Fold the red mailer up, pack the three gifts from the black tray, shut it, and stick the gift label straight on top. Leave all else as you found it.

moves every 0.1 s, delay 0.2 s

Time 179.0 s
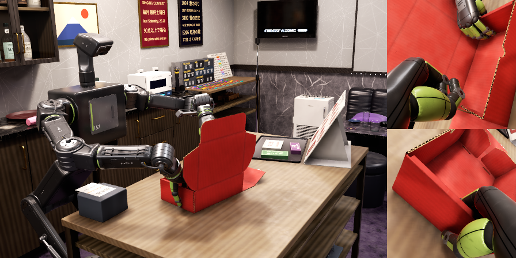C515 R482645557500600500559500581003t517542622i522561625m504559624r488556621l472559609e397597548 L508619618521595477498524597000t534435602i520458564m505460564r490462559l478462555e491597724

R501499502500498500500 L514499530502482506500
R501499502500498500500 L514499529502482506500
R501498502499498500500t501527486i498481492r500497499 L514499529503483506500e496493515
R500499502 L514500529503483506500e497491511
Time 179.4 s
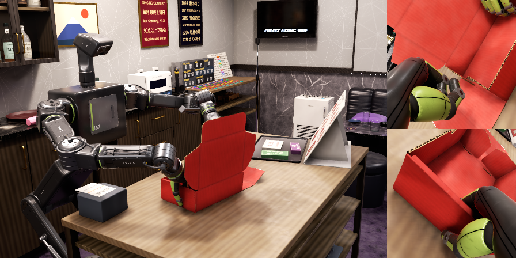C515 R482645558500600500556500583003t517542622i522561625m504559624r488556621l472559609e398597549 L515619631516598486470519593000t534435602i520458564m505460564r490462559l478462555e490595732

R500499502500498500500 L514500529503482506500
L514499529503482506500
R500498501 L514499528503483506500
R500499501500499500500 L513499528503484506500
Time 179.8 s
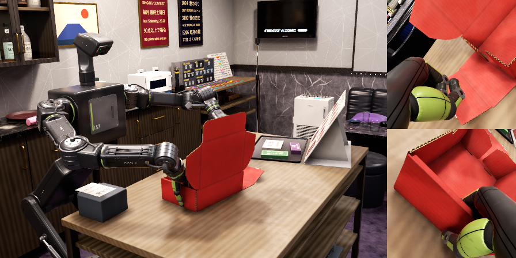C515 R483645559500600500554500584003t517542622i521561625m504559624r488556621l472559609e400596550 L523619645509599495442509581000t534435602i520458564m505460564r490462559l478462555e488592740

R500499501 L511499525502485505500
R500499502500499499500 L509499520502488504500
R500498502499499499500 L505499513502492503500
Rt500527486i499480492 L502499506
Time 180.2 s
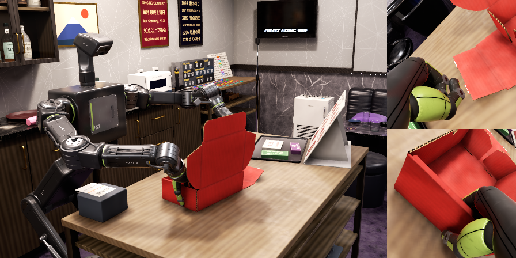C515 R483645559500600500553500585003t517542622i521561625m504558624r488556621l472559609e401596551 L528620655502600499426502567000t534435602i520458564m505460564r490462559l478462555e487591743

hold
hold
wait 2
R498499499 L498498499
R498500499 L498498498
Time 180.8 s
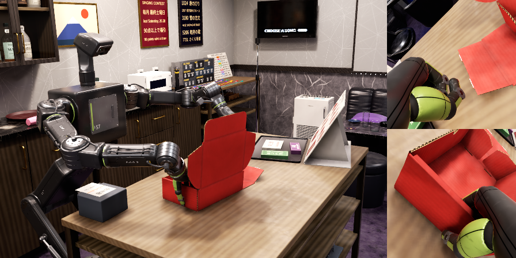C515 R484645559500600499553500585003t517542622i521561625m504559624r488556621l472559609e401596551 L529620658500600500423500564000t534435602i520458564m505460564r490462559l478462555e486590743

R498500499
hold
hold
Rt499526486
Rt498523489i499482493m501494497r500498499
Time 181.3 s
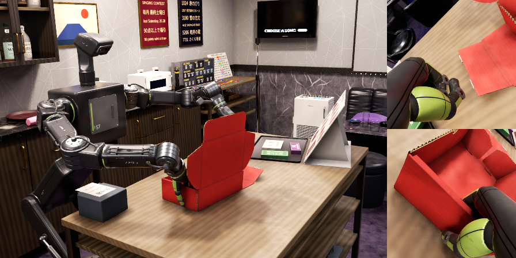C515 R483645559500600500553500585003t516542622i521561625m504559624r488556621l472559609e401596551 L529620657500600500423500564000t534435602i520458564m505460564r490462559l478462555e487590743

Rt498519491i499485494m501495498
Rt499509497i499493498m500498499r500499500
Rt501500500i500501500m499500500r500501500
Rt500498500i501503500m499503500r500503500l500503500
R498499500
Ri500501500
Rt500498500i500502500m500502500r500503500l500503500
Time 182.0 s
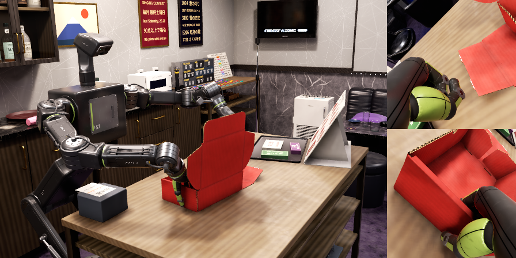C515 R483645559500600499553500585007t517539623i521563625m503560625r488557621l472559609e401596550 L529620657500600500423500564000t534435602i520458564m505460564r490462559l478462555e487590743

R499499500t500497500i500503500l500503500
Ri500502500
Rt499495500i500499500m501501500r500505500l500504500
R499500500t499492501i500499500m501503500r500506500l500505500
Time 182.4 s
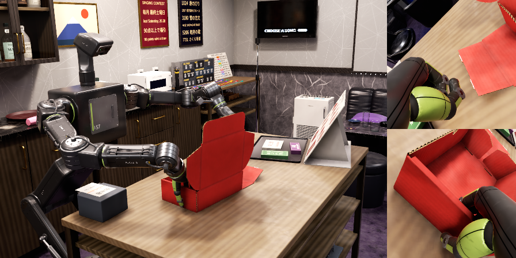C515 R483645559500600499553500585012t517537623i521566625m503563625r488560621l472563609e400596550 L529620657500600500423500564000t534435602i520458564m505460564r490462559l478462555e487590743

R499502500t499492501i500501500m501504500r500506500l500505500
R499505501t499494501
R499505501m500502501
Rt500498501
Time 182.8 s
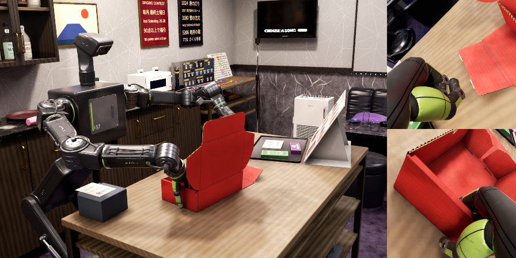C515 R483646559500600499553500585021t516530623i521566625m504565625r488566621l472568609e401597551 L529620657500600500423500564000t534435602i520458564m505460564r490462559l478462555e487590743

L499499499
R498504499500500501500i499504502
hold
Rm500501501
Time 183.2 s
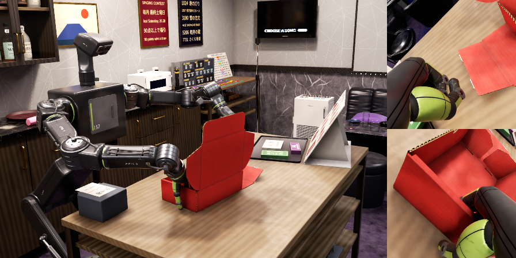C515 R484646559501600500553500585024t515526624i521565624m504566625r487568621l472570609e401597551 L529619657500600500423500564000t534435602i520458564m505460564r490462559l478462555e487590743

Ri500505501m500501501 Lt500502503i500503506m500500501
Ri500506501 Lt499517515i500504531m500503514r500503508l500502502
Rm500501500 Lt490546524i501482556m500484546r499499534l502506516
Ri500506501 Lt487560519i502442555m499456557r497467560l499490544
